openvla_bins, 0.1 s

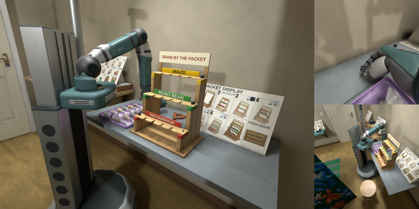R 33 16 1229, -3 47 88, 100 2 2, 4, tips 15 33 124, 15 62 125, 6 44 66. Base. Camera 446, 4 -94 -33

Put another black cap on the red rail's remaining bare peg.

129 124 127 120 122 114 0 128 128 128 128 128 128 128 128 128 128 128 128
